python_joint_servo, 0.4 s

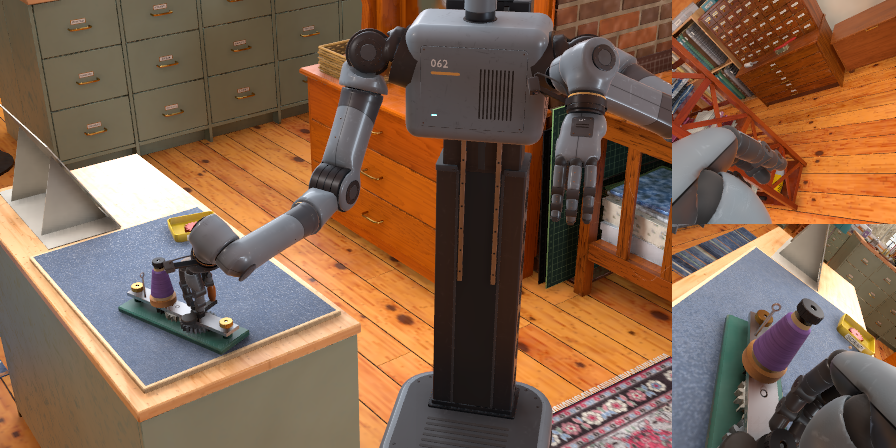R joints 23 10 22 70 -31 -111 115, 476 -503 83, 1 0 -100, -75 -66 -1, 19, tips 16 29 123, 25 64 124, 6 64 124, -13 41 58. L joints 41 64 -18 130 57 -98 54, 557 215 429, 0 1 -100, -100 1 0, 96, tips 17 13 122, 29 -106 123, 6 -107 125, -18 -107 121. Torso joints 723. Base. Camera 1977 252 1094, -85 -26 -45, -27 96 -3
right.servo_j([0.400, 0.172, 0.375, 1.215, -0.539, -1.930, 2.000])
right.gripper.move(0.019)
right.move_thumb(0.016, 0.029, 0.123)
right.move_index(0.025, 0.064, 0.124)
right.move_middle(0.006, 0.064, 0.124)
right.move_ring(-0.013, 0.041, 0.058)
left.servo_j([0.714, 1.122, -0.323, 2.274, 1.002, -1.703, 0.942])
left.gripper.move(0.096)
left.move_thumb(0.017, 0.013, 0.122)
left.move_index(0.029, -0.106, 0.123)
left.move_middle(0.006, -0.107, 0.125)
left.move_ring(-0.018, -0.107, 0.121)
torso.move(0.723)
base.move(0.000, 0.000, 0.000)

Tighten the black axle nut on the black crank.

right.servo_j([0.365, 0.179, 0.338, 1.253, -0.529, -1.911, 1.943])
right.gripper.move(0.020)
right.move_thumb(0.016, 0.028, 0.123)
right.move_index(0.025, 0.065, 0.125)
right.move_middle(0.006, 0.065, 0.124)
left.servo_j([0.713, 1.122, -0.322, 2.275, 1.003, -1.703, 0.942])
